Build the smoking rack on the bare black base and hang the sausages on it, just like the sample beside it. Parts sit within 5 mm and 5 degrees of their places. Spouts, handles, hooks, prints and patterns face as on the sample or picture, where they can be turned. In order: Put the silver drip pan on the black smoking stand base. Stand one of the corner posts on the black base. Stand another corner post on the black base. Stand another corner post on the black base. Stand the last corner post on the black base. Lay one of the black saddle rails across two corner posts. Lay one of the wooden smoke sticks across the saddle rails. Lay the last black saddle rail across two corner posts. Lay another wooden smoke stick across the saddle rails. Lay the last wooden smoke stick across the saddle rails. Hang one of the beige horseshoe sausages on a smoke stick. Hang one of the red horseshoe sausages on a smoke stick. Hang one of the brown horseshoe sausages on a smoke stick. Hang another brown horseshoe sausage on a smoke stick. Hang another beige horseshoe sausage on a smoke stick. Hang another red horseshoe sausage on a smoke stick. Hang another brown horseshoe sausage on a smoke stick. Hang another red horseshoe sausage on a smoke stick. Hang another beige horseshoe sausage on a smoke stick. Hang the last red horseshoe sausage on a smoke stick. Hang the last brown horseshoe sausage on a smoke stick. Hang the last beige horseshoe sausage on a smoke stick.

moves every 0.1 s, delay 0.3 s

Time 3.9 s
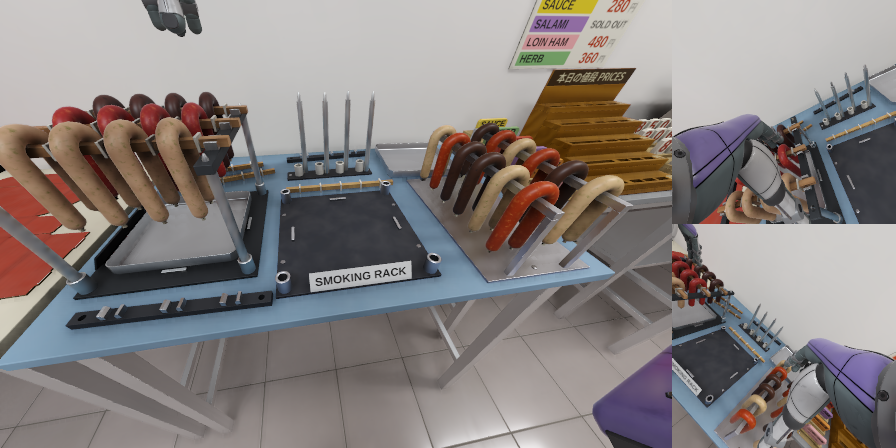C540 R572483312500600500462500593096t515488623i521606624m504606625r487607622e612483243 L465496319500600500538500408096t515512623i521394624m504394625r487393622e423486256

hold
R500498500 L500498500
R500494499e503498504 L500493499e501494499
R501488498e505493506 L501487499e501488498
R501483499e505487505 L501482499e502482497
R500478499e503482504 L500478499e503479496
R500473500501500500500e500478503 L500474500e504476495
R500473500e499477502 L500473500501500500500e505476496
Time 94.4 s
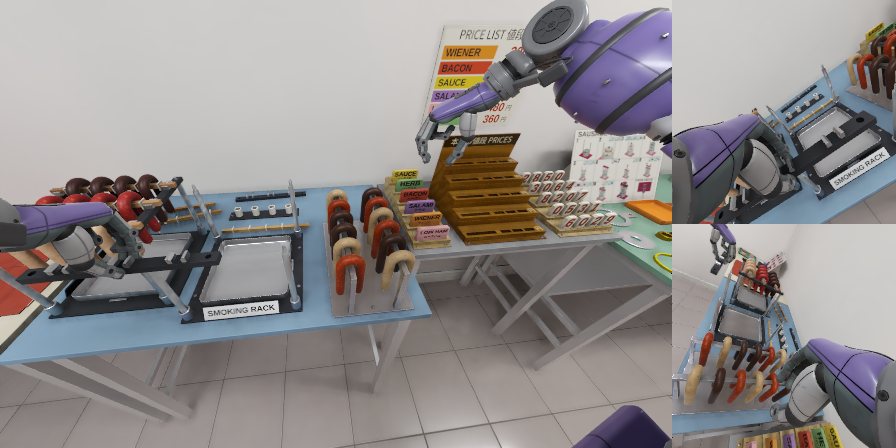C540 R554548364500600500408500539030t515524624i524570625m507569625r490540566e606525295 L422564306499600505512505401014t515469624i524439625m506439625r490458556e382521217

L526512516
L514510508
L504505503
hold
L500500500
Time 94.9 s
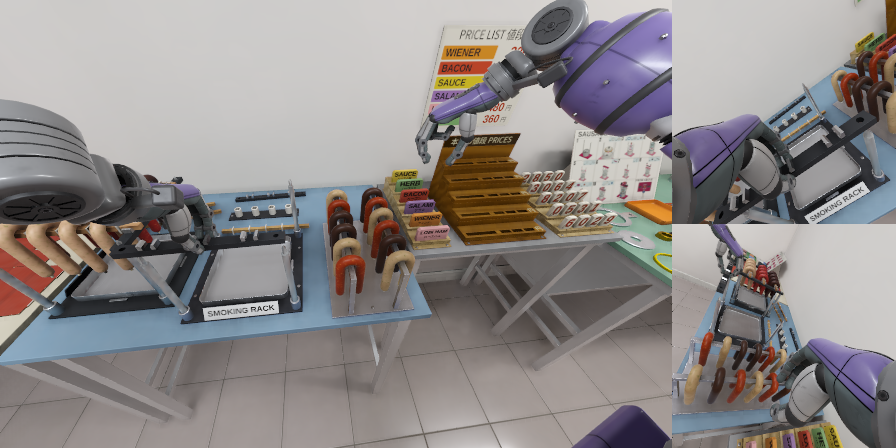C540 R554548364500600500408500539030t515524624i524570625m507569625r490540566e606525294 L444566318499600505512505401014t515469624i524439625m506439625r490458556e391517241

hold
L500500500
L499501500499500500500
L499502500
L500503500499501501500
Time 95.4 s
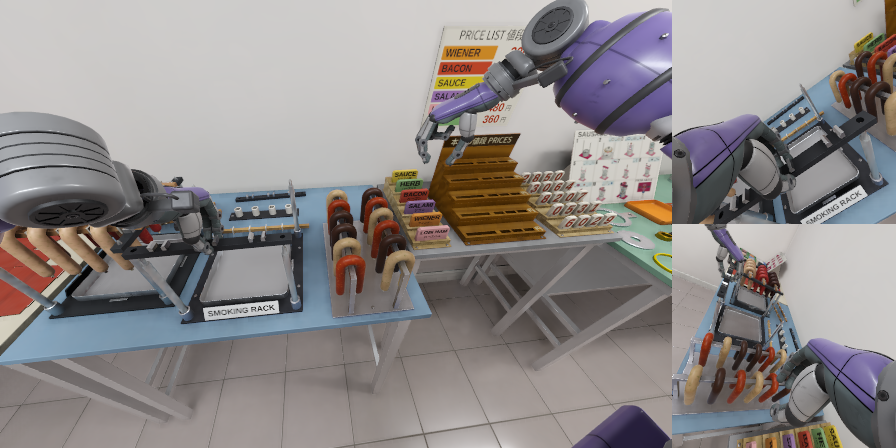C540 R554548364500600500408500538030t515524624i524570625m507569625r490540566e606525294 L446568319499600505512505401014t515469624i524439625m506439625r490458556e391518242

L500503500
L500504500
L500504500
L500504499
L500504499
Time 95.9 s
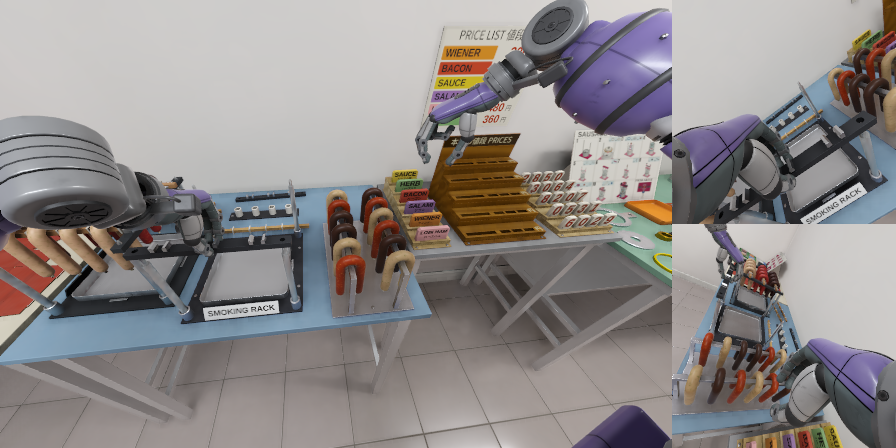C540 R554548364500600500408500539030t515524624i524570625m507569625r490540566e606525294 L445569319498600504511504401014t515469624i524439625m506439625r490458556e391518243

L500505500
L500505500
L500505500
L500505500
L500504500
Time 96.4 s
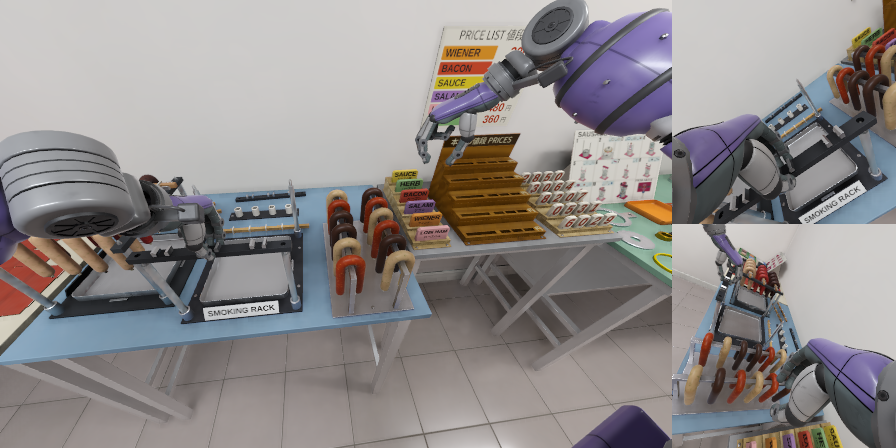C540 R554548364500600500408500539030t515524624i524570625m507569625r490540566e606525295 L445572319498600504511504401014t515469624i524439625m506439625r490458556e391520243

L501503500
hold
hold
hold
Lt501489497i499505499m500506498
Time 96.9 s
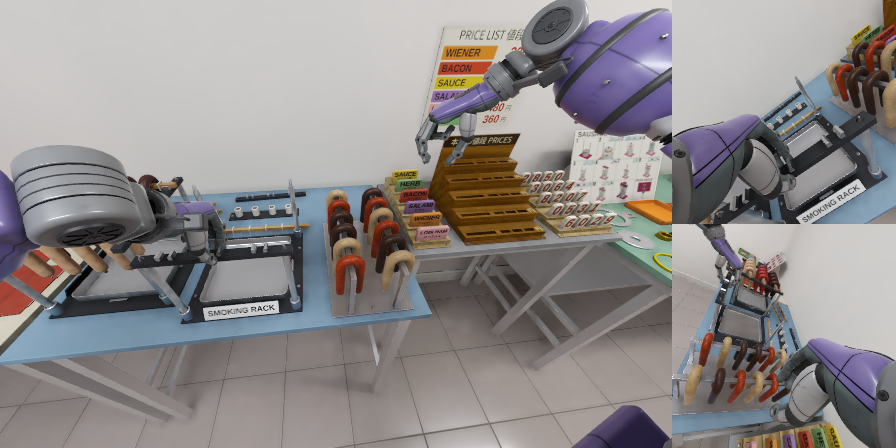C540 R554548364500600500408500539030t515524624i524570625m507569625r490540566e606525294 L445574319498600504511504401014t515469624i524439625m506439625r490458556e391521243

Lt500501500i500501500m500501500
Li500499500m500499500
Lt500501500i500498500m500498500
Lt500501500i500497500m500497500
Lt500502500i500497500m500497500
hold
